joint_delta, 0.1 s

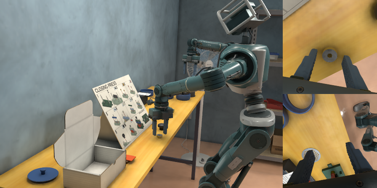R joints 114 79 -103 115 -75 92 -44, 377 -341 218, 2 14 -99, -99 17 1, 60. L joints 79 79 -100 112 -100 71 -11, 374 384 29, 1 0 -100, -71 -70 0, 48. Torso joints 378. Base. Camera 3 1763 544, 32 -92 -22, -94 -33 3

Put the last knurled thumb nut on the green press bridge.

R500500500500501501500500 L502489474487493476502500
